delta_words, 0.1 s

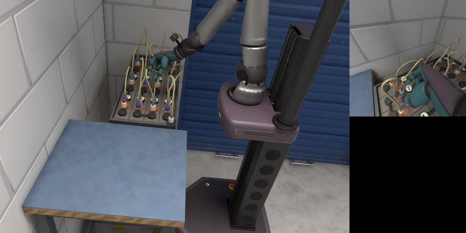R -39 625 1089, -42 80 -42, -66 4 75, 14, tips 15 26 124, 15 68 125, 7 43 74, -10 40 66, -21 39 59. Base. Camera 792, 5 61 79, 100 -9 0

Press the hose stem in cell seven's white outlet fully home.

R right 6 up 43 away 6 cw 1 close 1t500500500i500500500m500500499r500500500l501500500 B500500500
